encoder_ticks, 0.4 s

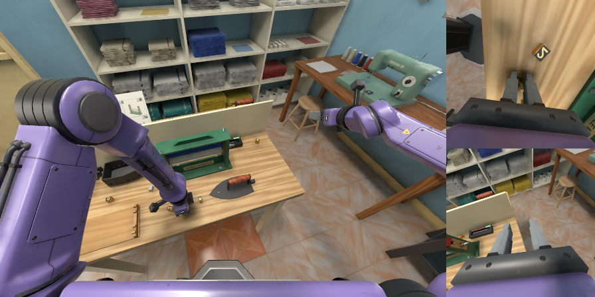R joints 135 79 48 115 51 49 30, 604 -349 324, 82 9 -57, 11 -99 0, 38. L joints 126 -5 13 122 -58 -10 1, 365 157 19, 0 0 -100, 96 28 0, 17. Torso joints 833. Base. Head 0 50. Camera 127 0 704, 64 0 -77, 0 -100 0
3585,2949,2589,3362,2632,2600,2386,38,3484,1991,2201,3435,1388,1930,2060,17,833,0,0,2048,2048,2621

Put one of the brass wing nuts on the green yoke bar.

3586,2949,2589,3363,2630,2602,2387,38,3559,2093,2242,3477,1426,1819,2011,0,833,0,0,2048,2048,2621
